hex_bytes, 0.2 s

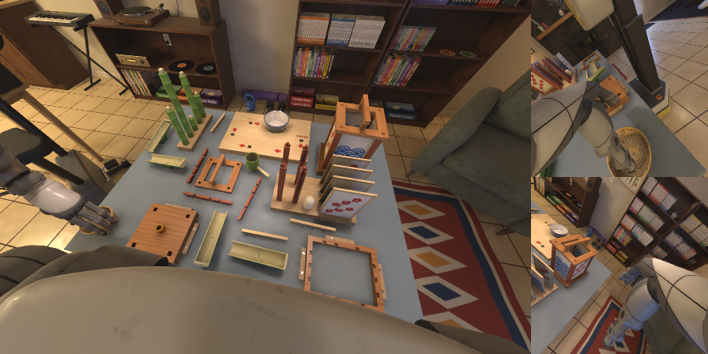R 516 182 248, 0 100 0, 3 0 100, 104, tips 9 -10 133, 25 112 135, 6 113 135, -11 113 131. L -524 509 188, -2 100 -8, -95 0 30, 104, tips 8 12 132, 25 -114 134, 6 -115 135, -11 -116 130. Base. Head 12 55. Camera 598, 0 82 57, 100 0 0

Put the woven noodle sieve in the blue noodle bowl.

8008008008008008000008008008008008008008008008008008008007E88277FC82B8056C5000800800800800800800800800800800800800800800800800800
